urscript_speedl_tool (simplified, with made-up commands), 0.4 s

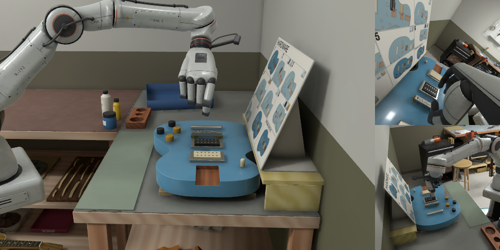R 56 364 1074, 0 100 1, -8 1 -100, 27, tips 24 33 156, 23 100 157, 9 62 104, -14 57 89, -31 57 81. Base. Camera 512, 0 35 94, 100 0 0

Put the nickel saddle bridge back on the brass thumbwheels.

speedl(in_tool([-0.056, 0.064, -0.144, 0.00, 0.00, 0.00]), a=5)
rq_move(201)
set_thumb([0.001, 0.001, -0.006])
set_index([0.000, 0.000, 0.000])
set_middle([0.000, 0.000, 0.000])
set_ring([0.000, 0.000, 0.010])
set_little([0.002, -0.004, 0.008])
set_base([0.000, 0.000, 0.000])
